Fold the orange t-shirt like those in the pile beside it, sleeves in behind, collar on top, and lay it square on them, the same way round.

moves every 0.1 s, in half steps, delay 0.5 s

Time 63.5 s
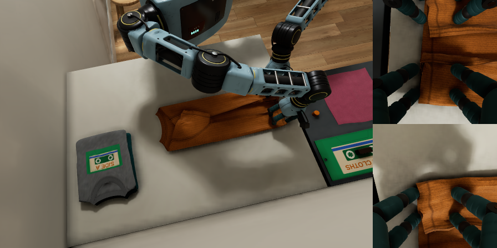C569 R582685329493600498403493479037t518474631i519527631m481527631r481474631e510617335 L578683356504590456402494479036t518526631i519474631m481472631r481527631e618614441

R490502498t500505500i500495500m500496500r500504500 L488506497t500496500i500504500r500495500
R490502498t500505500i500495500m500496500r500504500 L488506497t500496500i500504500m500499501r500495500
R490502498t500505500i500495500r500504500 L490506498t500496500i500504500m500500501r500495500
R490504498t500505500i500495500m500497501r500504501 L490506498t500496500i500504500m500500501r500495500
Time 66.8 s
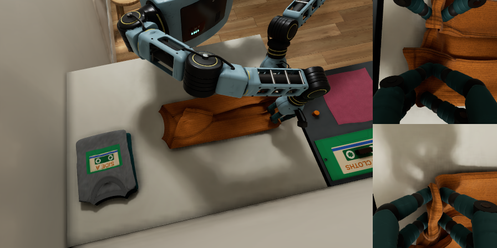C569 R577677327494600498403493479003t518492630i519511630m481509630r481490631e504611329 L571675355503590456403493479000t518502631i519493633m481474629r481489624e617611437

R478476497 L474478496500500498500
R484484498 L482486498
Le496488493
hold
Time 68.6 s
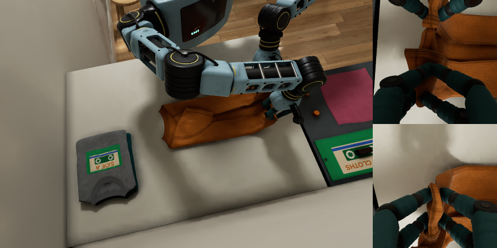C569 R568664325498600499402498478003t518492630i519511630m481509630r481490631e493601322 L561663353507590457402497478000t518502631i519493633m481474629r481489623e613602428

R449464491504500493500 L445460490499500496500
R449464491504500493500 L443462490500502494500
R449466491502500492500 L443464490
R447468491502500492500 L443466490501500494500
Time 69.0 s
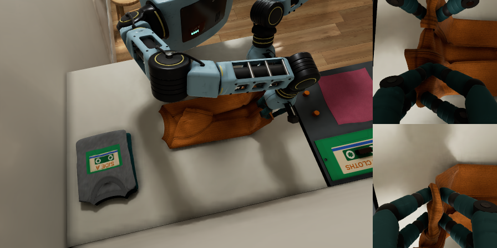C569 R562658324502600500402502478003t518492630i519511630m481509630r481490631e485597319 L555657352509590458402500478000t518502631i519493633m481474629r481489623e609597422

R447470491502500492500 L441466489
R445472490502500490500 L441468489501500496500e447470464
R447472491502500490500 L441470489501500496500
R447474491502500492500 L442472492501500496500
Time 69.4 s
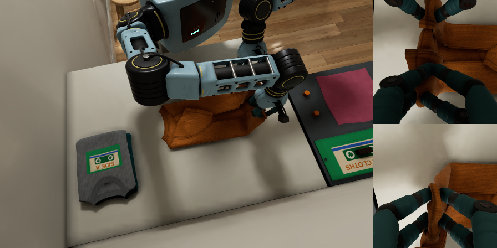C569 R554652322506600501403506479003t518492630i519511630m481509630r481490631e474595316 L546650350512590458402503478000t518502631i519493633m481474629r481489623e603592415

R452478492501500494500 L448476493501500496500
R458482494501500494500e451500500 L456482493
R468488496 L466486496
R476490498501500496500 L474488498
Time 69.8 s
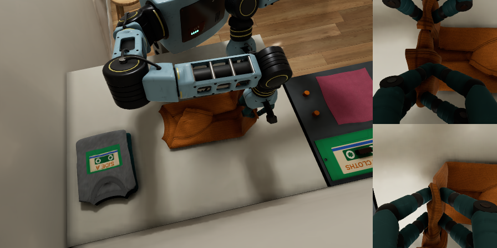C569 R546648321511599502403511479003t518492630i519510630m481509630r481490631e464594313 L537645348514590458403506478000t518502631i519493633m481474629r481489623e595588408

L484492500499500498500
hold
R498498501 L498498501
hold
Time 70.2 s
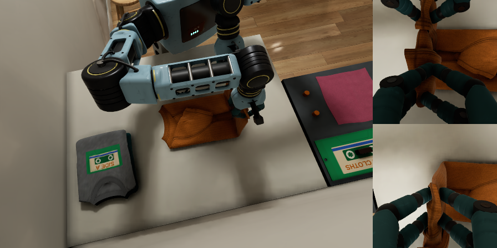C569 R538644319515599503404516479003t518491630i519510630m481509630r481490631e454595313 L529641346517590459403508478000t518502631i519493633m481474629r481489623e587584403

hold
hold
hold
R501498504 L501500504
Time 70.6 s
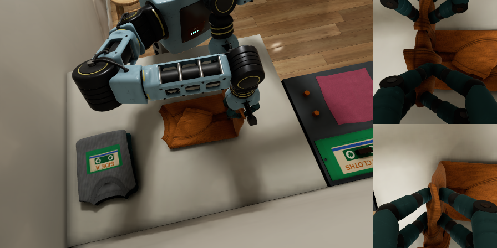C569 R535643318517598504404517479003t518491630i519510630m481509630r481490632e450595313 L525640346517590459403509478000t518502631i519493633m481474629r481489623e584583402

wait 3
L501498502
hold
hold
R503498503 L501500502
R505498503 L503500503 B500500498
R509500504500498500500 L507500504 B499500496
R513500505500496500500 L511498505500498500500 B498499494
R518498509 L515498506500496500500 B498499492
R524498510500494498500 L519498507500494500500 B498499489
R531498510500494498500 L525500506500494500500 B498498487
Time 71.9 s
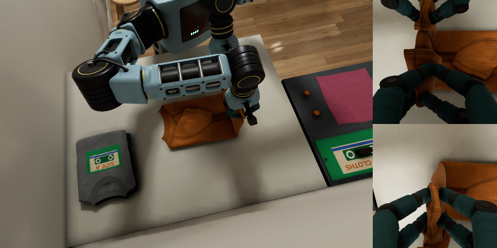C569 R535643318517598504404517479003t518491630i519510630m481509630r481490632e450595313 L525640346518589459403509478000t518502631i519493633m481474629r481489623e584583402

R537500509500492500500 L529500507500492500500 B497498486
R539500510500492500500 L531500508500492500500 B496498484
R544498513498490500500 L534498511500490500500 B496498482
R548498514499490498500 L538498512500490500500 B496498481
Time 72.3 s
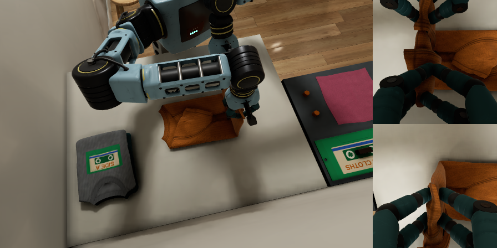C569 R535643318517599504404517479003t518491630i519510630m481509630r481490632e449594314 L525640346517589459403509479000t518502631i519493633m481474629r481489623e584583401

R550498514499490498500 L541498510500490500500 B496498480
R554500513500490498500 L545500511500488500500 B495497479
R556500516500488500500 L545498511500488500500 B495497478
R558498516500488500500 L545498511500488500500 B495497477
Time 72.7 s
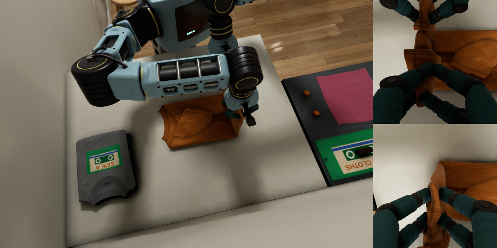C569 R534643318517599504404517480003t518491630i519510630m481509630r481490632e449594316 L525640345517589459403509480000t518502631i519493633m481474629r481489623e585584400

R560498517500488498500 L547498512500488500500 B495497476
R562498515500488498500e564498510 L550500512500486500500 B495497476
R562500515499488498500 L550500512500486498500 B495497476
R562498515499486498500 L550500512500486498500 B495497476
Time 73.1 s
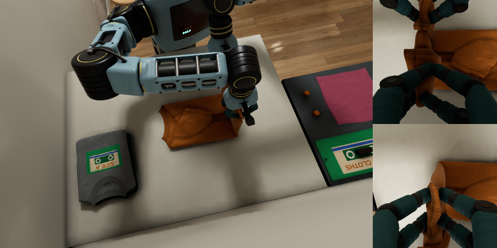C569 R534643318517598504404517480003t518491630i519510630m481509630r481490632e448594320 L525640345516590458402509480000t518502631i519493633m481474629r481489623e585584398

R562498517499486498500 L549498512500486498500 B495497476
R562498517500488498500 L547498512500488500500 B495498476
R560500517500488500500 L547500510500488500500 B495498477
R558500514500488500500 L545500509500488500500 B495497478
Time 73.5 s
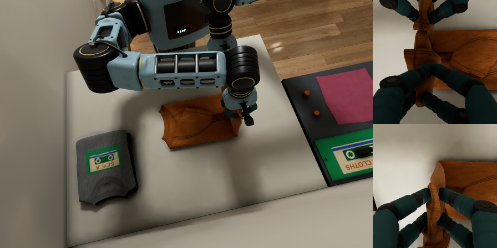C569 R533643318517598504404517480003t518491630i519510630m481509630r481490632e448594324 L524640345516590458402508480000t518502631i519493633m481474629r481489623e586585396

R554500513498488500500 L543500509500488500500 B496497480
R549498512499490498500 L539498510500488500500 B496498481
R546500513499490498500 L537500509500490498500 B496498482
R544500513500490498500 L535498509500490498500 B496498483
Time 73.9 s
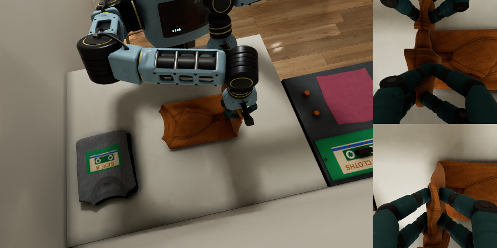C569 R534643318517598504404518480003t518491630i519510630m481509630r481490632e449594330 L524640345517589459402509480000t518502631i519493633m481474629r481489623e587586394

R540498512500492498500 L531498508500492500500e518500521 B497498485
R535498509500492500500 L527498507500492500500 B497499487
R529498507 L523500506500494500500 B498499489
R525500508498496500500 L519500507500494500500 B498499491
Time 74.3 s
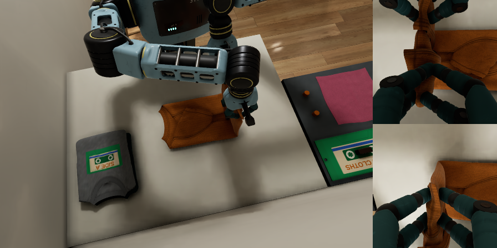C569 R534643318517599504404517480003t518491630i519510630m481509630r481490632e451595336 L524640345516590459402508480000t518502631i519493633m481474629r481489623e588587393

R519500507499496498500 L515500506 B499499493
R511500505 L509498504 B499499495
R505498503
hold
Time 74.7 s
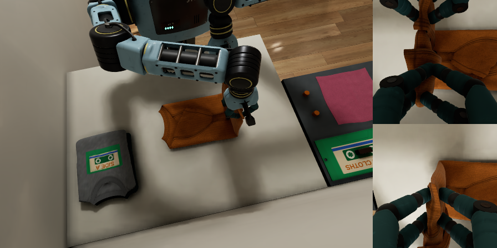C569 R534643318517598504404518479003t518491630i519510630m481509630r481490632e453597340 L525640345517590459403508479000t518502631i519493633m481474629r481489623e588588393

hold
R500498502500500500500
hold
hold
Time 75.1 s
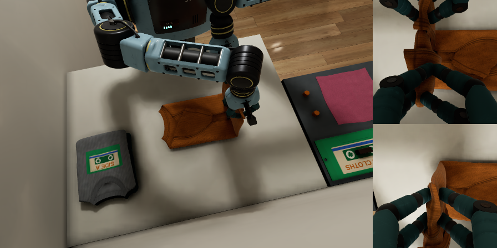C569 R535643318517598504404518479003t518491630i519510630m481509630r481490632e454597343 L525640346516590459403508479000t518502631i519493633m481474629r481489623e588588392

hold
R494502500 L494502500
R487506501500500498500 L487506501
R480512499 L480514499500500498500
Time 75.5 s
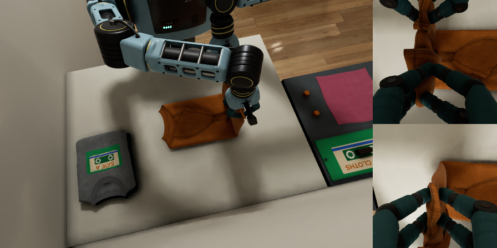C569 R535643319517598504404518479003t518491630i519510630m481509630r481490632e454597343 L526640346517590459403508479000t518502631i519493633m481474629r481489623e589588393

R472518497501500496500 L472518497
R464524495501500496500 L462526495501500496500
R458530494501500494500 L456530493501500496500
R454532495501500494500 L450534494501500496500
R450534494501500494500 L448536493501500496500
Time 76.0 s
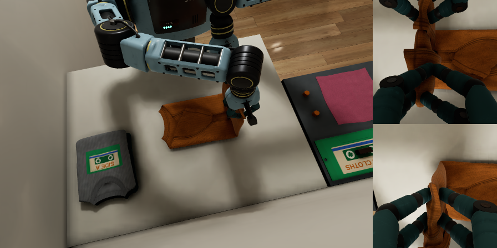C569 R535643318517598504404518479003t518491630i519510630m481509630r481490632e454597343 L525640346517590459403508479000t518502631i519493633m481474629r481489623e588588392

R450536494501500494500 L448538493499500496500
R450538494501500494500i500460469 L448540493499500496500
R450538494501500494500 L448540493501500496500
R451538492501500494500 L448540493501500496500
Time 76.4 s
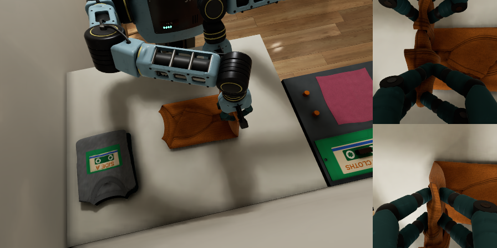C569 R530647318519598504404520479003t518491630i519510630m481508630r481490632e447598340 L520644345518590459403510479000t518502631i519493633m481474629r481489623e583588387

R451538492 L448538493501500496500
R451538492501500496500 L448538493501500496500
R451538492501500494500 L451538492499500496500
R451538492501500494500 L451540492499500496500
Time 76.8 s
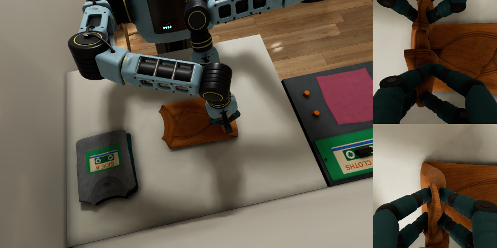C569 R523653316522597505405523479003t518491631i519510630m481508630r481489632e437601337 L512650343521589460403513479000t518502631i519493633m481474629r481489623e575588380

R452538494501500494500 L451540492
R452538494501500494500 L451540492500500498500
R452538492501500494500 L450540494500500498500
R452540492501500494500 L450540494501500496500
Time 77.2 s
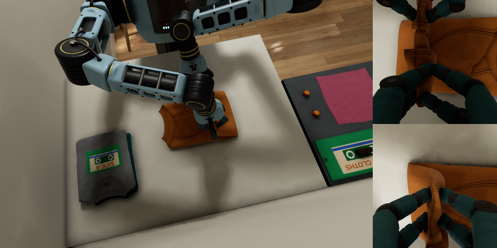C569 R515659315525597505406526479003t518491631i519510630m481508630r481489632e428604335 L504656342523589460404515479000t518502631i519493633m481474630r481489623e565589374

R454538493501500494500 L450540494
R456536493501500494500 L454538493
R461532492 L460534494500502498500
R466528496501500496500e469510507 L467528494
